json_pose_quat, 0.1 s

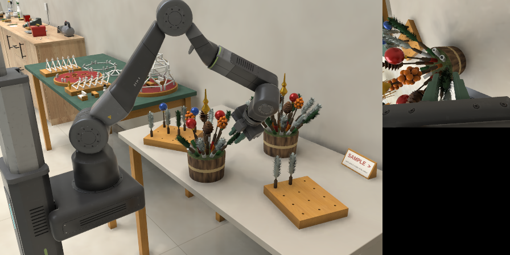R 516 -167 196, 1 64 -77, 8 -76 -64, 24. Base. Camera -312 -1103 756, 52 76 -39, 82 -57 -3
{"arm": {"position": [0.516, -0.167, 0.196], "rotation": [0.341, -0.939, -0.037, -0.020], "gripper": 0.024}, "base": [0.000, 0.000, 0.000]}

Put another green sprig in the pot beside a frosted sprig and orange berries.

{"arm": {"position": [0.515, -0.165, 0.193], "rotation": [0.340, -0.939, -0.037, -0.020], "gripper": 0.048}}
